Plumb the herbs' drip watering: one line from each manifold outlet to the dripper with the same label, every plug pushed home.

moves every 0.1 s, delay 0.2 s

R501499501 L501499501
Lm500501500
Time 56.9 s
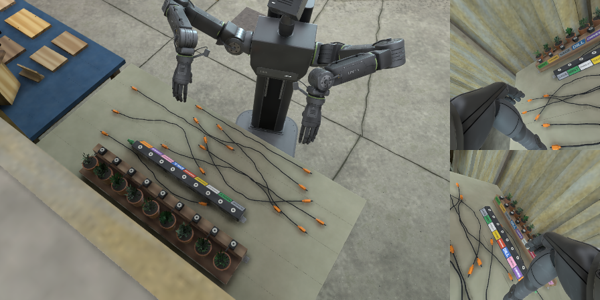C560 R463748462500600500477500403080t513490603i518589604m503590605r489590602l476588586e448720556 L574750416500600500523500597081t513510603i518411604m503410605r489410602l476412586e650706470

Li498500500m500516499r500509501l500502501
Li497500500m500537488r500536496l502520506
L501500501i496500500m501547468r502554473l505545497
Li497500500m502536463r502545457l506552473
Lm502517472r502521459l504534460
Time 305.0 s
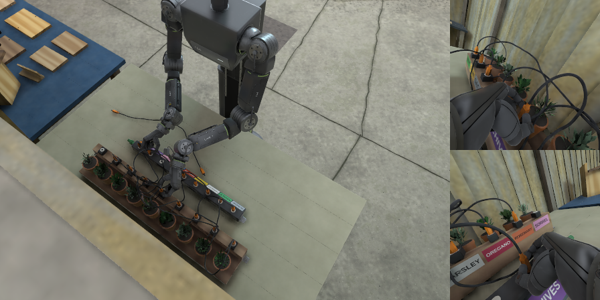C560 R416815427496548412400494501001t515529590i515549591m505538553r492536546l481535542e438788539 L437794372422540453447496584000t515469589i515451592m506462553r492464547l482465543e522781453

hold
Li502512493
hold
Lm500500501r500500501l500501501
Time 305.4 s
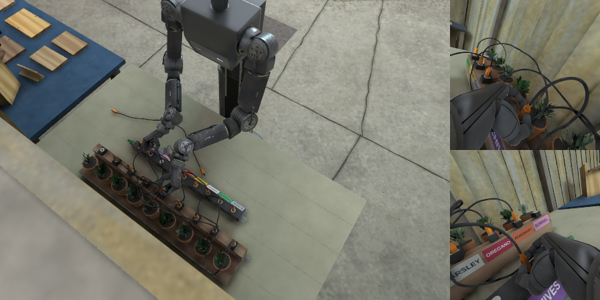C560 R416815427496548412400494501001t515529590i515549591m505538553r492536546l481535542e438788539 L437794372422540452447496584001t514471590i517451592m506462552r491463546l481464542e522781453

hold
hold
L500502501501500501500
L501505502502500502500
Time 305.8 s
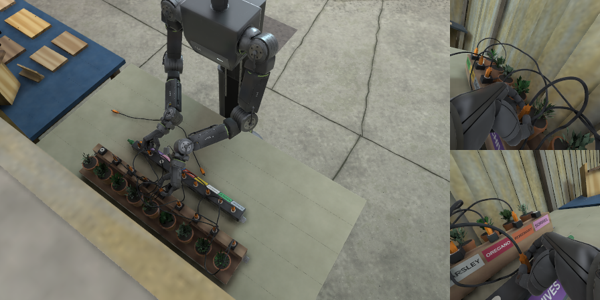C560 R416815427496548412400494501001t515529590i515549591m505538553r492536546l481535542e438788539 L437794372422540452447496584002t514471590i516451592m506462553r491463547l481465543e522781453

L501507502
L501506502502500501500
L501506501e501499498
L500506501e501499497
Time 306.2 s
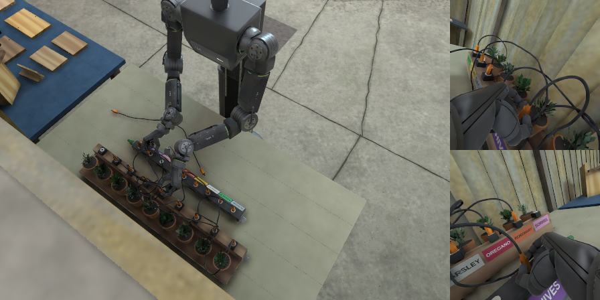C560 R416815427496548412400494501001t515529590i515549591m505538553r492536546l481535542e438788539 L437796372421540453447493584002t514471590i516451592m506462553r491463547l481465543e522782453

L500506500
L500506501t502487493i502513492
L500507500t502485492i503515491
L500508500t502483490i503517489
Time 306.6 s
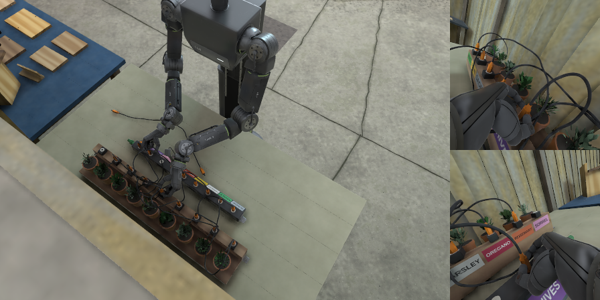C560 R416815427496548412400494501001t515529590i515549591m505538553r492536546l481535542e438788539 L437797372421540454447493584002t515471590i516451592m506462553r491463547l481465543e522781452

L500507500t502481489i503518488
Lt502479488i504520486
Lt502478486i505522484
hold
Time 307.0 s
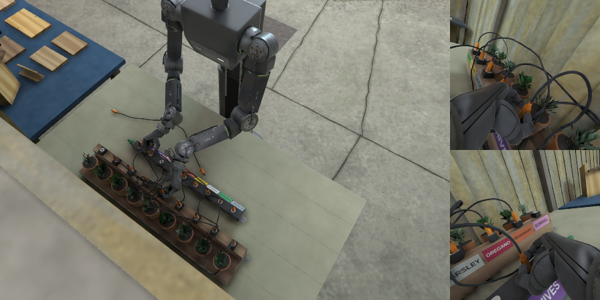C560 R416815427496547412400494501001t515529590i515549591m505538553r492536546l481535542e438788539 L437797372421540454447493584001t516470589i516451591m506462553r491463547l481465543e522781452

hold
L500502501
L500498501
L500494501
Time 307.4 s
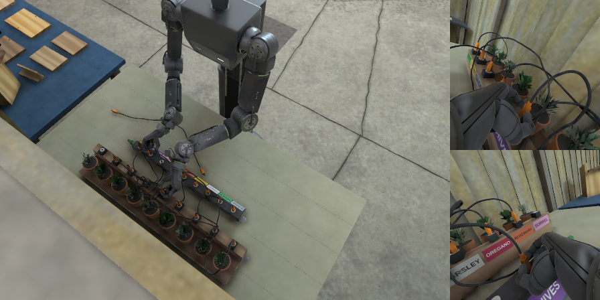C560 R416815427496547412400494501001t515529590i515549591m505538553r492536546l481535542e438788539 L437797372421540454447493584000t517469589i516451592m506462553r491463547l481465543e522781452

L500489501
L501488501t502482490i505519487
L501490501t501486493i503515491m500500499r500500499l500499499
Lt500490495i502512493
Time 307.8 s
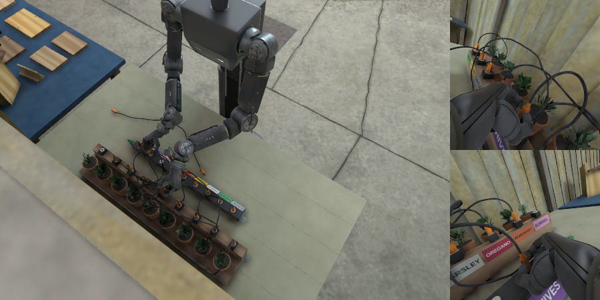C560 R416815427496548412400494501001t515529590i515549591m505538553r492536546l481535542e438788539 L437795372421540454447493584000t516469589i515451592m506462553r491463547l481465543e522781452

hold
L500498501l501500500
hold
hold
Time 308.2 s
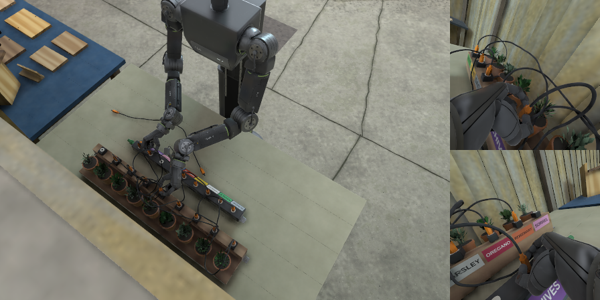C560 R416815427496548412400494501001t515529590i515549591m505538553r492536546l481535542e438788539 L437794372421540454447493584000t513469590i522452592m506462552r491463546l481464542e522781452

hold
hold
L501504501495500500500i495510494m500500501r500500501
L501507501491500500500
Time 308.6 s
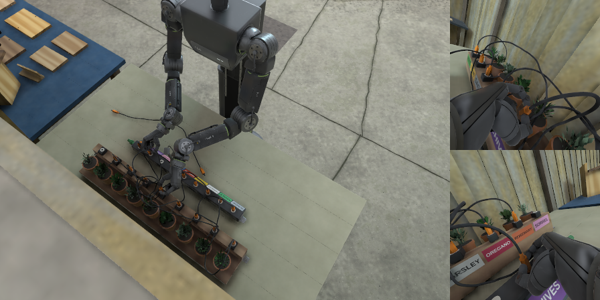C560 R416815427496548412400494501001t515529590i515549591m505538553r492536546l481535542e438788539 L437794372421540454447493584000t512469589i523453592m506462552r491463546l481464542e522781452

L501510502490500500500
L500509502493500500500
L500507502496500500500
L500506501
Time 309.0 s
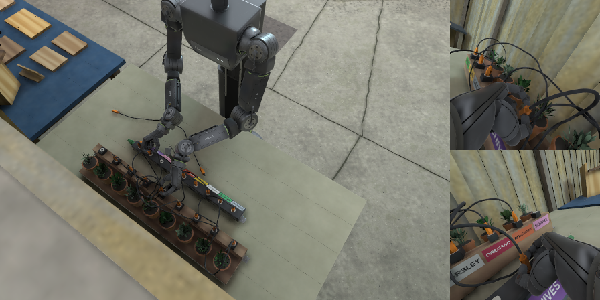C560 R416815427496548412400494501001t515529590i515549591m505538553r492536546l481535542e438788539 L437796372421536450447501585000t512469589i523453592m506462553r491463547l481464542e522782454

L500506501
L500506500
L500505500
L500505500t504488494i495512493
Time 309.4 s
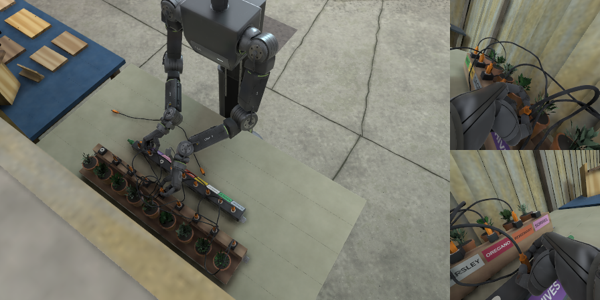C560 R416815427496548412400494501001t515529590i515549591m505538553r492536546l481535542e438788539 L437798373421535449447502585000t512469589i523453592m506462553r491463547l481464542e522782455

L500505500t505486492i495514491
Lt506483490i497517488
Lt507482489i502521485
Lt507480488i503522483
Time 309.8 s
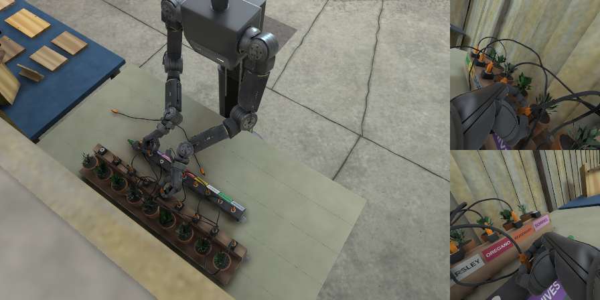C560 R416815427496548412400494501001t515529590i515549591m505538553r492536546l481535542e438788539 L437799372421535449447502584000t510468589i517451593m506462553r491463547l481464542e521782454

Lt508479487i504523482
hold
R501501501503500500500 Lt509480487
R501501501508500500500
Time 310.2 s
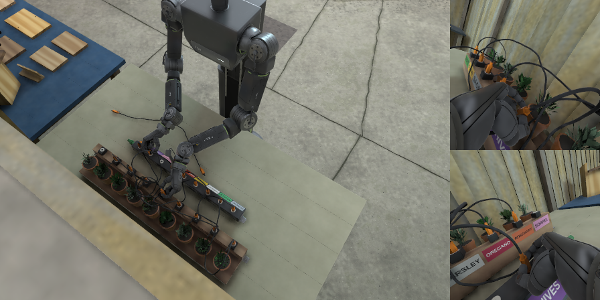C560 R416815427496548412400494501001t515529590i515549591m505538553r492536546l481535542e438788539 L437799372421535449447503585000t509468588i516451592m506462553r491463547l481464542e521782454

R501503501512500501500
R501505502513500502500
R501507502512500504500
R501509502509501505500
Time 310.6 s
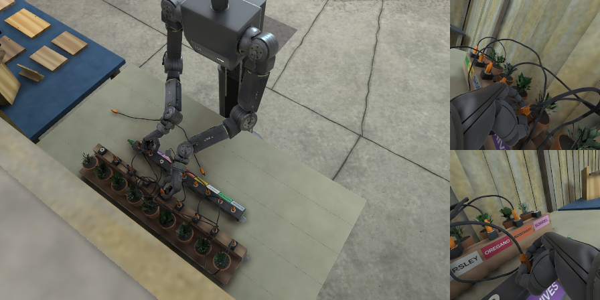C560 R416815427495557418400492501001t515530590i515549591m505538553r492536546l481535542e438788537 L437799372421535449447503585000t509468588i516451592m506462553r491463547l481464542e521782454

R501511502507501505500
R501511502505501505500
R501511502505500504500
R501512502505500503500
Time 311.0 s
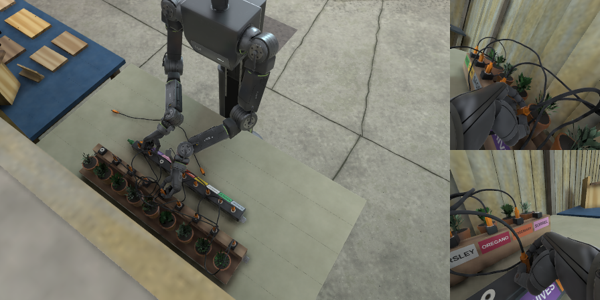C560 R416817427491563423401486500001t517530590i515549591m505538553r492536546l481535542e438788535 L437799372421535449447503585000t509468588i516451592m506462553r491463547l481464542e521782454

R500511502505501502500
hold
hold
hold
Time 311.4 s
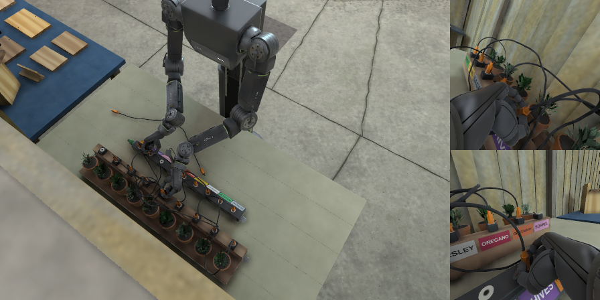C560 R416817427488566426402482500000t519531588i515550591m505538553r491536546l481535542e439788534 L437799372421535449447503585000t509468588i516451592m506462553r491463547l481464542e521782454

L500501501
L500499501
L500496501
L499494501
